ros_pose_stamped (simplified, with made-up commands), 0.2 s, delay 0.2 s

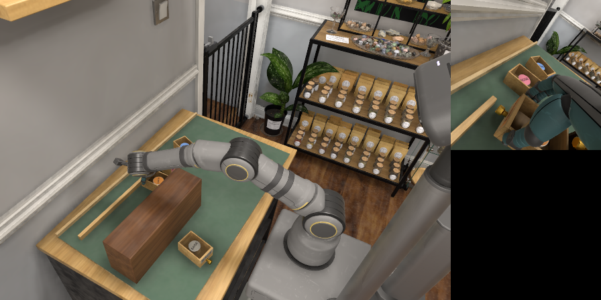R 630 -9 88, 24 1 -97, 2 -100 0, 52, tips 13 6 105, 18 71 105, 3 71 105. Base. Camera 98 594 939, 29 -68 -68, -89 -45 7
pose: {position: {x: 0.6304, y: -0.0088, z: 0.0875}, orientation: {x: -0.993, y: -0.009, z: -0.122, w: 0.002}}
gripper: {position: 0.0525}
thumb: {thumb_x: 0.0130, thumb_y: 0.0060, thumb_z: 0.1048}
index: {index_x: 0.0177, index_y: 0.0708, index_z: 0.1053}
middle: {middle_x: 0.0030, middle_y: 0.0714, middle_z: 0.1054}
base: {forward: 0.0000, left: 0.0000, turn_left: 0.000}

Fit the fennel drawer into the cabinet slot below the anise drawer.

pose: {position: {x: 0.6195, y: -0.0092, z: 0.0911}, orientation: {x: -0.989, y: -0.002, z: -0.151, w: 0.004}}
gripper: {position: 0.0380}
thumb: {thumb_x: 0.0141, thumb_y: 0.0294, thumb_z: 0.1017}
index: {index_x: 0.0173, index_y: 0.0553, index_z: 0.1034}
middle: {middle_x: 0.0032, middle_y: 0.0630, middle_z: 0.1042}
base: {forward: 0.0000, left: 0.0001, turn_left: 0.000}
